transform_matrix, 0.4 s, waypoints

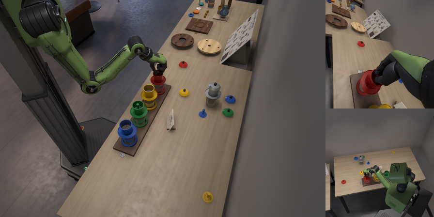R 497 -141 156, 0 0 -100, 100 6 0, 5, tips 15 36 125, 24 54 126, 7 57 126, -10 42 57. Base. Camera 239 -972 900, 21 60 -77, 95 -33 0
matrix: -0.055 0.998 0.001 0.497 0.998 0.055 0.000 -0.141 0.000 0.001 -1.000 0.156; gripper: 0.005; thumb: 0.015 0.036 0.125; index: 0.024 0.054 0.126; middle: 0.007 0.057 0.126; ring: -0.010 0.042 0.057
base: 0.000 0.000 0.000

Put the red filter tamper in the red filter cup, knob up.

matrix: -0.051 0.999 0.000 0.497 0.999 0.051 0.001 -0.141 0.001 0.000 -1.000 0.156; gripper: 0.015; thumb: 0.014 0.031 0.125; index: 0.024 0.059 0.126; middle: 0.007 0.062 0.126
